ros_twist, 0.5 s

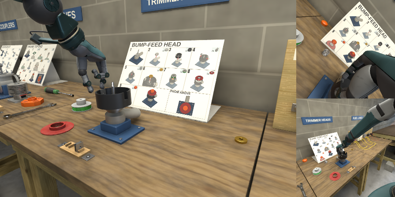R 554 186 141, 6 -3 -100, 92 39 4, 14, tips 15 25 124, 15 67 125, 7 43 74. Base. Camera 394 -363 263, 50 82 -29, 85 -53 -2

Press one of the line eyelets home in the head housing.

twist: {linear: {x: -0.001, y: 0.000, z: 0.080}, angular: {x: 0.00, y: 0.00, z: 0.00}}
gripper: {position: 0.016}
thumb: {thumb_x: 0.000, thumb_y: 0.000, thumb_z: 0.000}
index: {index_x: 0.001, index_y: 0.000, index_z: -0.001}
middle: {middle_x: 0.000, middle_y: 0.000, middle_z: 0.000}
cmd_vel: {linear: {x: 0.000, y: 0.000}, angular: {z: 0.000}}
